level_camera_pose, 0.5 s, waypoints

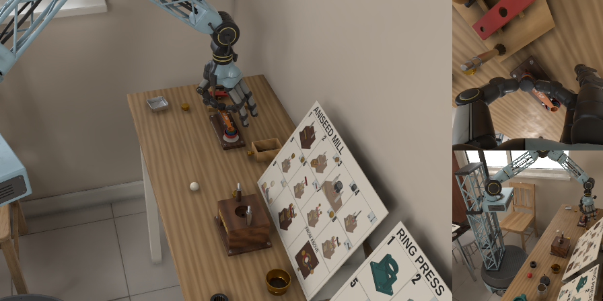R 2 1103 1544, 0 100 0, 89 0 -45, 26, tips 0 -27 158, 30 97 175, 0 22 159, -30 95 176. Camera 1156, 1 64 77, 100 -1 0
R500776636500600500589500455026t500500500i500500500m500500500r500500500

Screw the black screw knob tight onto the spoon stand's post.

R500776637500600500590500544033t500497499i500517490m500504500r500517491
